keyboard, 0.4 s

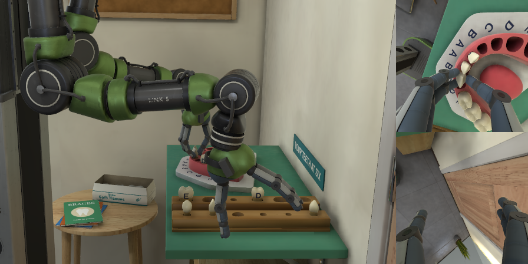R 122 412 923, 49 87 -11, 85 -50 -18, 126, tips 0 -75 146, 12 74 147, -12 74 147. L 3 509 1621, 1 100 1, 91 -1 41, 9, tips 0 14 145, 12 -13 146, -12 -12 146. Base. Camera 581, 1 27 96, 100 -2 0

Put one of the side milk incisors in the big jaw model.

L> f1 x9 thumb 0 2 1 index 0 -1 0
